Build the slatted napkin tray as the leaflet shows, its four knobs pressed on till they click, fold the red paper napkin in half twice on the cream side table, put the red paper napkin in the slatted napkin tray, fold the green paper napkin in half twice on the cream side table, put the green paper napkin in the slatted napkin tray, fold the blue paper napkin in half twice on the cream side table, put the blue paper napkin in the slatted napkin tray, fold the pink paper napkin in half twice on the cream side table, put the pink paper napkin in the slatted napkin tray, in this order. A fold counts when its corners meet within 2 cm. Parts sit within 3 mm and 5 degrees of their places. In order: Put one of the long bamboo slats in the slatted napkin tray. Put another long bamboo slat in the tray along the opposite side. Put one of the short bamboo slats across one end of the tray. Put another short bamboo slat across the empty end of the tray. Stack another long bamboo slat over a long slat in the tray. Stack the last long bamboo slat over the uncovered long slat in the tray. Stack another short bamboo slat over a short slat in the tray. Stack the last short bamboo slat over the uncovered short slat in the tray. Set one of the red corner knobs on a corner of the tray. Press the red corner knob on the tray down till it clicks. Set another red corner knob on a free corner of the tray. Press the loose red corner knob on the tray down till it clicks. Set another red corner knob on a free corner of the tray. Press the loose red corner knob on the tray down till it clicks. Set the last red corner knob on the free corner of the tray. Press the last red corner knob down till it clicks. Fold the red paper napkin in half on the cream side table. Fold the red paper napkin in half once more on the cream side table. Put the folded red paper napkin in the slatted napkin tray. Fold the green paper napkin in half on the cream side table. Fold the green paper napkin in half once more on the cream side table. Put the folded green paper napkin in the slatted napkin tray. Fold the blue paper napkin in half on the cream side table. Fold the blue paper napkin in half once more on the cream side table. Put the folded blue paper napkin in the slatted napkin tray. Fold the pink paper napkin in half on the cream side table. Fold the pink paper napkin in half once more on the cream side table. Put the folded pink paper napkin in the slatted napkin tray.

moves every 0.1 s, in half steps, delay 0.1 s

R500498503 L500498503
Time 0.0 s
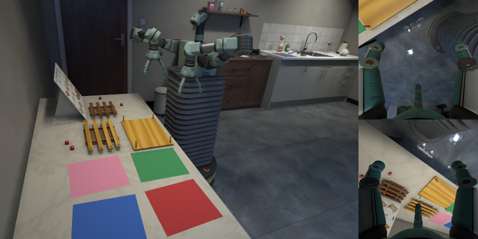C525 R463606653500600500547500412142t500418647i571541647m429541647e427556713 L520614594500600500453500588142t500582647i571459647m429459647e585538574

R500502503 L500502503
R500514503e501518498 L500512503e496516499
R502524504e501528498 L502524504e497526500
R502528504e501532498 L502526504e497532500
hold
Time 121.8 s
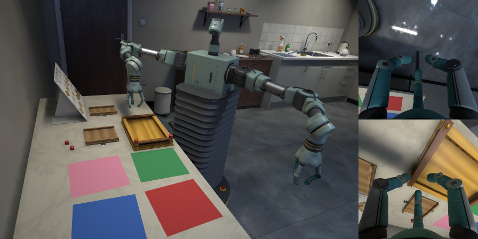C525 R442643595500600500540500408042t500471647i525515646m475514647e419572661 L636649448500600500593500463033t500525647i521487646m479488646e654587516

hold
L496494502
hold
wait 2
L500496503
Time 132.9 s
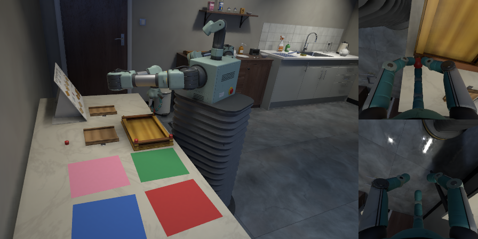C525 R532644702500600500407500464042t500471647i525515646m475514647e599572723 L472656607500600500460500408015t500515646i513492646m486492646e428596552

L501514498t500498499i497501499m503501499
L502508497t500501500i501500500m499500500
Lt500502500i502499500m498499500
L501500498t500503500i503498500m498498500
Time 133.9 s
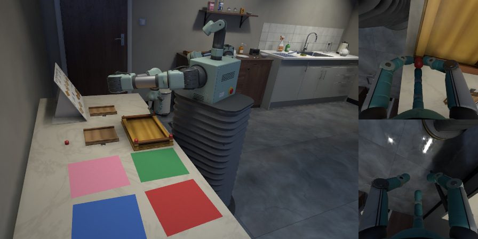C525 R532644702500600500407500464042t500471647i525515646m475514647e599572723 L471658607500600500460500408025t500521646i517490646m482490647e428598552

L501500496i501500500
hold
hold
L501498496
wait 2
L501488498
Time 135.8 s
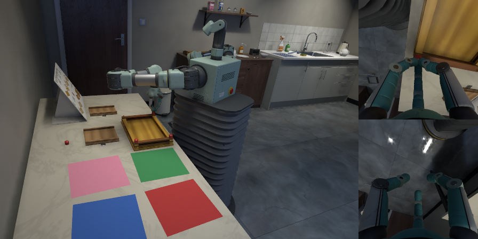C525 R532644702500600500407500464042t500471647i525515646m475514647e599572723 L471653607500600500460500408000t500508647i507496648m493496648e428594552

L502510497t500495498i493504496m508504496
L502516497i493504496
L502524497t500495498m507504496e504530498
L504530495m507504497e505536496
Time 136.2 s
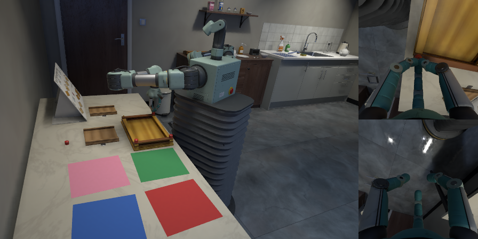C525 R533644702500600500407500464042t500471647i525515646m475514647e599572723 L471654607500600501460501408000t500508647i507497647m494498647e428595552

L502534494
L500536493m507502497
Lt500491496i490504495m510504495
L502536491
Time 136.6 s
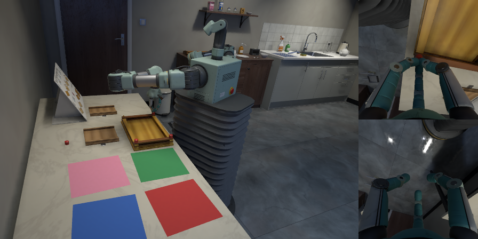C525 R533644702500600500407500464042t500471647i525515646m475514647e598572723 L471655607499600502460501408000t500509648i507498646m494499646e428596551

hold
hold
L502522491
L502508491t500492496m510504496
L502494491t500498498i496500498m504500498
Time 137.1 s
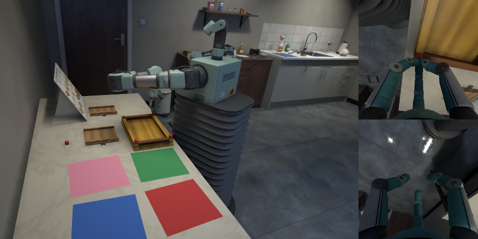C525 R533644702500600500407500464042t500471647i525515646m475514647e598572723 L471654607500600501460501408000t500508647i507498647m494498646e428596551

L500480490t500509499i507495500m493494500
L493470485t500516500i514491500m485490500
L481464476t500515500i514491500m485491500
L450474450
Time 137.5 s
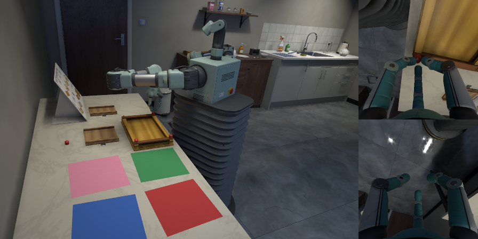C525 R532644702500600500407500464042t500471647i525515646m475514647e599572723 L469651605500600500460500408028t500523647i519489646m481489646e427592550

L417486424e509498367
L389496401e522508335
L377498387
L374498384
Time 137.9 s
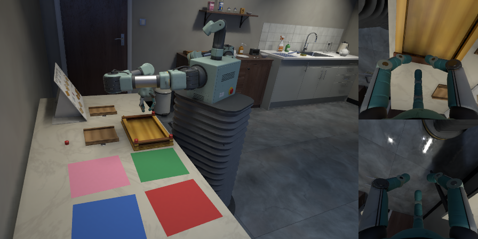C525 R532644702500600500407500464042t500471647i525515646m475514647e599572723 L452650589501600500460500408034t500525647i521487646m478488646e430592526

L374498384
L376498386
L376498386
L376498386
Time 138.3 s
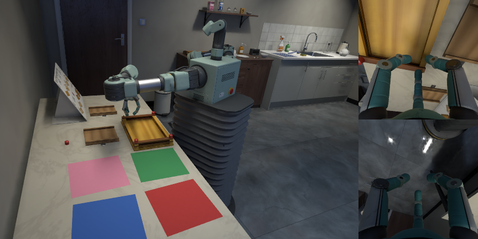C525 R532643702500600500407500464042t500471647i525515646m475514647e599572723 L434650573501600500460501408034t500525647i521487647m478488646e439590503

L376498386
L374498387
L374498387
L374498387
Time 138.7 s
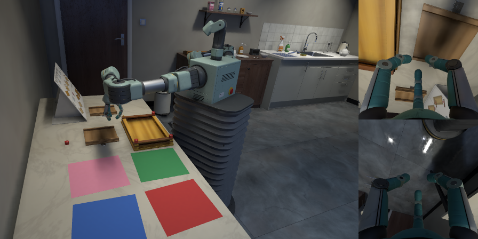C525 R532643702500600500407500464042t500471647i525515646m475514647e599572723 L413650555501600500460501408034t500525647i521487647m478488646e446588492

L376498386
L376496386
L377496387
L376496388
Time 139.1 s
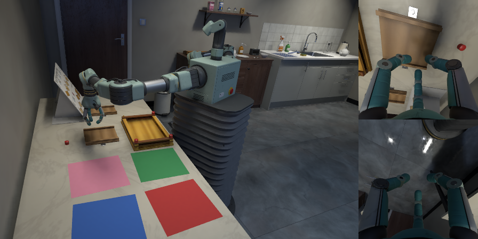C525 R532643702500600500407500464042t500471647i525515646m475514647e599572723 L389650533501600500460501408034t500525647i521487647m478488646e446588492

L379502391
L396522408
L421544429
L454558458
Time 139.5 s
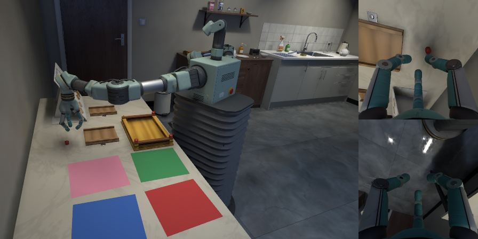C525 R532643702500600500407500464042t500471647i525515646m475514647e599572723 L373653519501600501460501408034t500525647i521487646m478488646e441591500

L480560480
L495540496
L502520501
hold
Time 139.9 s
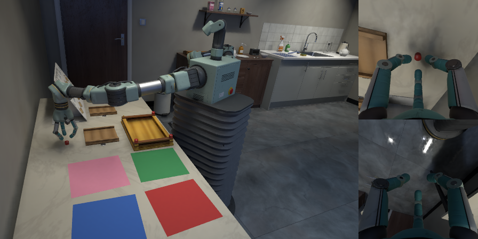C525 R532643702500600500407500464042t500471647i525515646m475514647e599572723 L370661517501600500460500408034t500525647i521487646m478488646e439595503

hold
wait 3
L504496505
hold
L504496505
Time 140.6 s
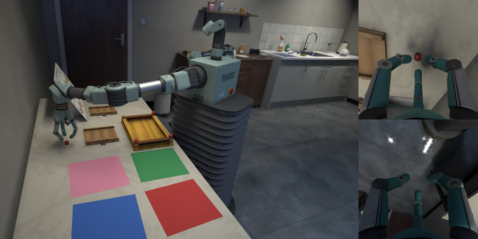C525 R532643702500600500407500464042t500471647i525515646m475514647e599572723 L370661517500600500460500408034t500525647i521487646m478488646e439595504

hold
hold
hold
L502510501
L503526502
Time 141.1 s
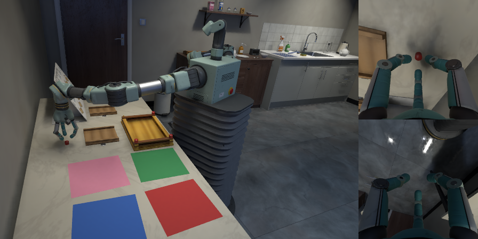C525 R532643702500600500407500464042t500471647i525515646m475514647e599572723 L370661517500600500460500408034t500525647i521487646m478488646e439595504

L503540502
L504542501t500496500i497502500m503502500
L503530500t500489500i491506500m510505500
L503516500t500497499i496503499m504502499
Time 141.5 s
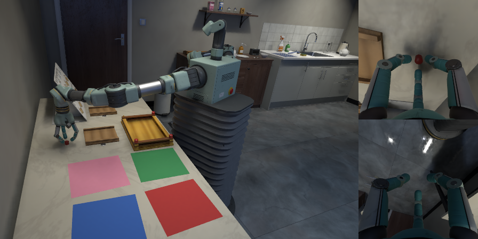C525 R532643702500600500407500464042t500471647i525515646m475514647e599572723 L370667518501600500460500408030t500523647i520488647m480488647e439598505

Lt500498500i498501500m502501500
Lt500499500i499500500m501501500
Lt500495499i495503498m505503498
Lt500497500i498501500m502501500
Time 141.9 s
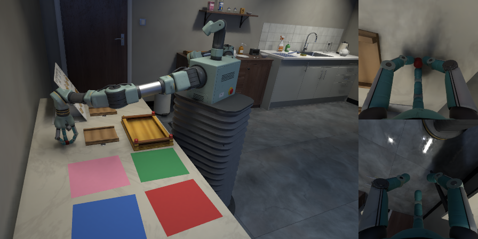C525 R532643702500600500407500464042t500471647i525515646m475514647e599572723 L370669518500600500460500408020t500518646i516491646m484491646e439598505

Li498501499m502501499
Lt500496498i495503498m505503498
Lt500493496i490506495m510506495
Lt500493496i490506495
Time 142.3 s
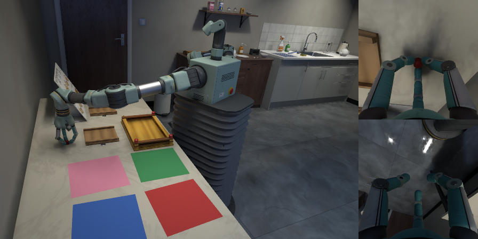C525 R532643702500600500407500464042t500471647i525515646m475514647e599572723 L370669518500600500460500408016t500515646i514492646m486492646e439598505

L503484500
L503462500e500480497
L505432504
L512404511
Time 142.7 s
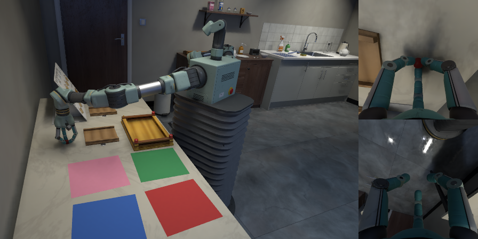C525 R532643702500600500407500464042t500471647i525515646m475514647e599572723 L370666518500600500460500408015t500515645i514492646m486492646e439596504

L531402535
L560424570
L588454603
L604478624
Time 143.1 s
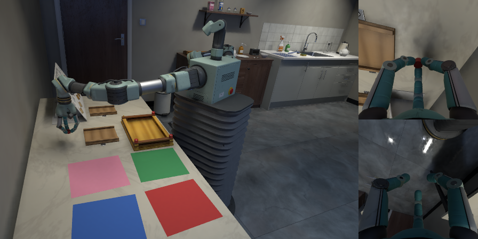C525 R532643702500600500407500464042t500471647i525515646m475514647e599572723 L377652527500600500460500408015t500515645i514492646m486492646e442590498

L611488632
L613492636
L613492636
L613492636
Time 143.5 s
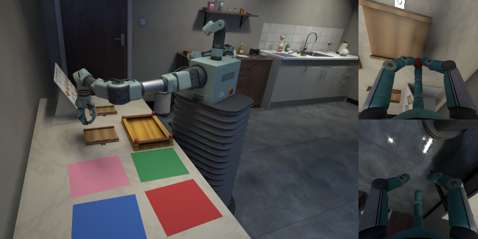C525 R532644702500600500407500464042t500471647i525515646m475514647e599572723 L393650545500600499460499408015t500515645i514492646m486492646e443590496

L613492636e470502547
L613492636
L610492634
L606492628
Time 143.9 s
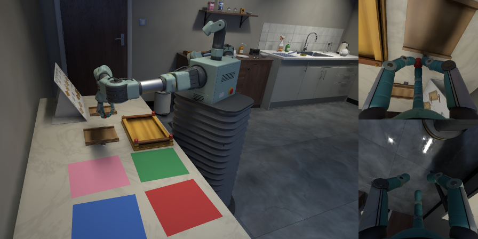C525 R532644702500600500407500464042t500471647i525515646m475514647e599572723 L411650568500600500460500408015t500515645i514492646m486492646e438590505

L594492612
L575492587
L550494557
L526496529
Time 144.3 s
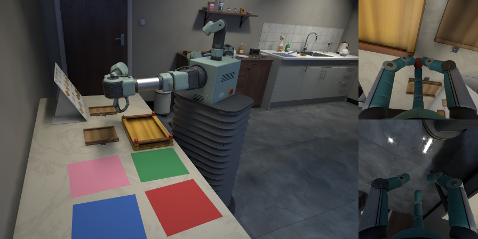C525 R532644702500600500407500464042t500471647i525515646m475514647e599572723 L426649586500600500460500408015t500515645i514492646m486492646e433591517

hold
hold
L501498498
hold
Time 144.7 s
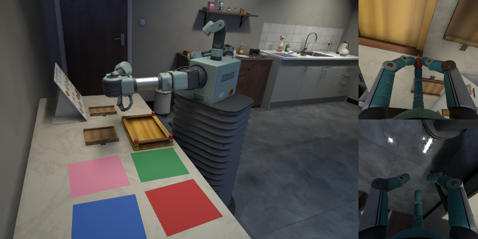C525 R532644702500600500407500464042t500471647i525515646m475514647e599572723 L428649588500600500460500408015t500515645i514492646m486492646e432591518

hold
hold
L502498497
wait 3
L501514496
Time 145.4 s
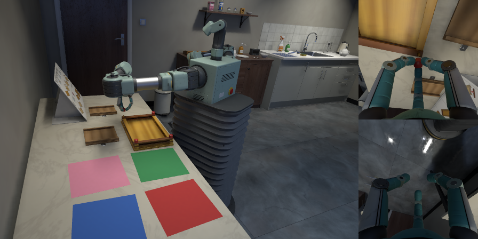C525 R532644702500600500407500464042t500471647i525515646m475514647e599572723 L428649588500600500460500408015t500515645i514492646m486492646e432591518

L501530496
L501540496t500494498m510504495
L502538497
L501530498
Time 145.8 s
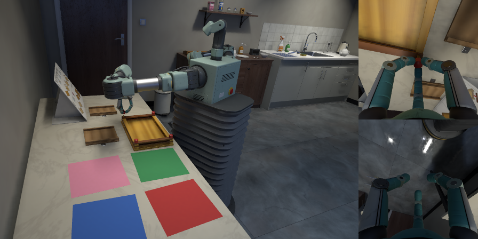C525 R532644702500600500407500464042t500471647i525515646m475514647e599572723 L428654588500600500460500408015t500515646i514492646m487492645e433594517

L501522498t500495498i493504497m507503497
L501514498t500498499i498501499m502501499
L503508500t500501500i501500500m499500500
Lt500502500i502499500m498499500
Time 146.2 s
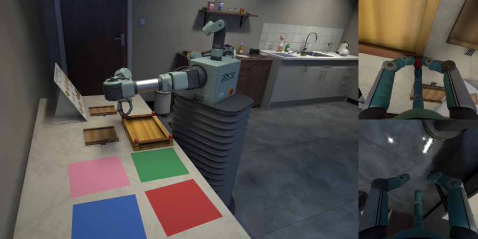C525 R532644702500600500407500464042t500471647i525515646m475514647e599572723 L428658588500600500460500408018t500517646i515492646m485491646e433595517

Lt500503500i502499500m498499500
hold
hold
L501498498
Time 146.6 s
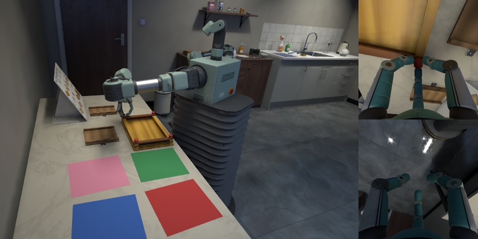C525 R532644702500600500407500464042t500471647i525515646m475514647e599572723 L428658588500600500460500408022t500519646i516491646m484491646e433596518

hold
hold
L501488498
L501478498t500497501i497501501m502501501
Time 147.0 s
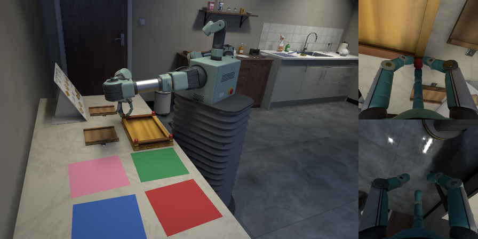C525 R532644702500600500407500464042t500471647i525515646m475514647e599572723 L428658588500600500460500408022t500519646i517491646m483491646e433596518

L501468498t500496501i496502501m503502501
L501466498t500496500i496502500
L501472498t500494500i495503500m505503500
L501482498t500494500i495503500m505503500
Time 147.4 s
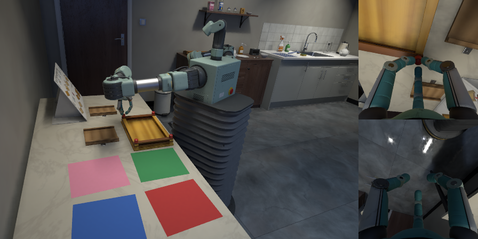C525 R532644702500600500407500464042t500471647i525515646m475514647e599572723 L428653588500600500460500408011t500513647i512493647m487493647e433593517

L503492500t500495500i495503500m505503500
L503498500t500494500i495503500m505503500
L503502500t500494500i494503500m505503500
L501504498m505503500
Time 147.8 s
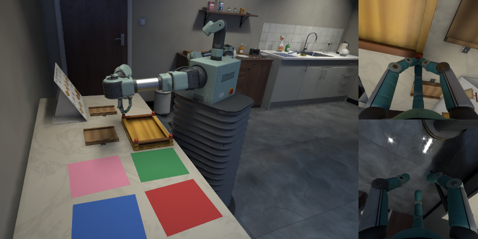C525 R532644702500600500407500464042t500471647i525515646m475514647e599572723 L428653588500600500460500408001t500507647i507495648m492495647e433593517

L501504498t500496498i494504497m505503497
L501504498t500494497i493505496m507504496
L501506498i494504496
L501510498t500494497i493505496m507504497
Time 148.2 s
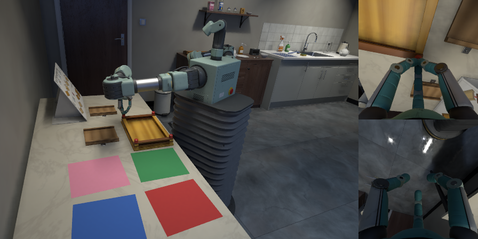C525 R532644702500600500407500464042t500471647i525515646m475514647e599572723 L428654588500600500460500408000t500507647i506496648m493496647e433593517

L501514498
L501522498
L502528497
L502532497
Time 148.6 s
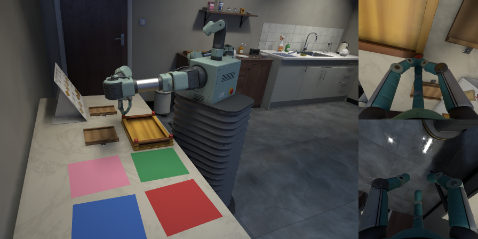C525 R533644702500600500407500464042t500471647i525515646m475514647e599572723 L428654588499600501460501408000t500507648i506497648m494498647e433594517

L501534496t500491496i490505495m509504496
L502536494
Lm509504496
hold
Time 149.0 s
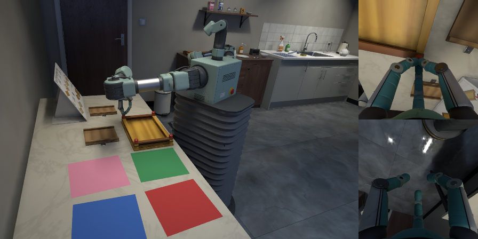C525 R533644702500600500407500464042t500471647i525515646m475514647e598572723 L428654588499600501460501408000t500508648i506498647m494498647e433594518

hold
L500522493
L500508493m509503496
L502494494t500497498i496501497m503500498
L502480497t500498498i498500498m502500499
L507470508t500510499i508495499m492494500
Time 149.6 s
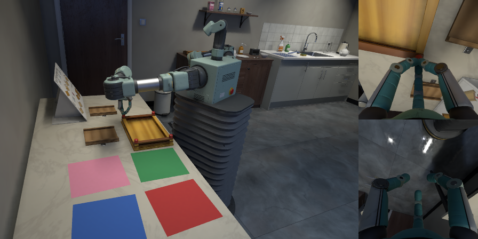C525 R532644702500600500407500464042t500471647i525515646m475514647e598573723 L428654588500600500460500408000t500507648i507496647m493497647e433594518

L514462525t500515499i516491499m484491499
L529472561500496500500t500524500i521488500m479488500
L541482600500494500500
L551492632500492500500
